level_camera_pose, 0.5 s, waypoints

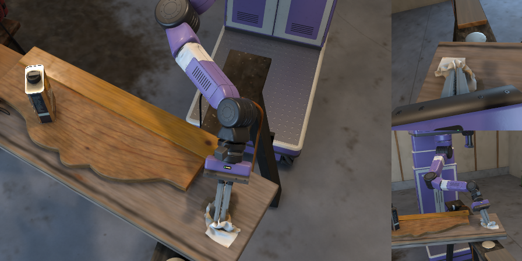R 56 1142 523, -15 67 -72, -98 0 20, 3. Camera 1959, 0 83 56, 100 0 0
R514786381485567428402500520003

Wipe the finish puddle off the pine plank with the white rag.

R523786387485567428402500520005
